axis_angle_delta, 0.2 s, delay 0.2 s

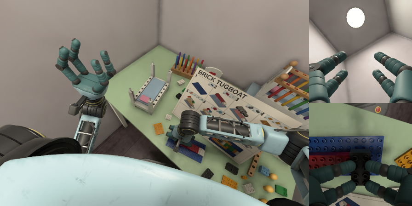R 297 -64 46, 1 0 -100, 22 98 0, 12, tips 19 -14 108, 19 14 108, -19 15 109, -19 -15 109. L 294 215 490, 14 -27 95, -2 -96 -27, 46, tips 19 31 131, 19 -32 131, -19 -31 131, -19 31 131. Base. Head 14 59. Camera 117 17 657, 50 13 -86, 25 -97 0

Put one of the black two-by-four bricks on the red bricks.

right position: 0.1 -0.1 -0.4; rotation: 0.41 -0.68 0.61 0.1; gripper: 0.0; thumb: 0.0 0.5 -0.3; index: 0.0 -0.9 -0.6; middle: 0.0 -1.1 -0.9; ring: 0.0 1.1 -0.9
left position: 0.0 0.0 0.0; gripper: 4.6; thumb: 0.0 0.1 -0.1; index: 0.0 0.0 0.0; middle: 0.0 0.0 0.0; ring: 0.0 0.0 0.0
base: 0.0 0.0 0.0
